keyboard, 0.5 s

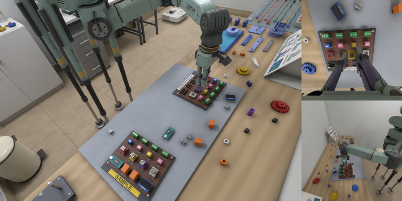R 178 487 524, 0 100 -1, -69 -1 -72, 21. Base. Camera 570, -8 75 66, 99 10 0

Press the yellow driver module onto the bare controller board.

> d11 f14 w31 q3 x10
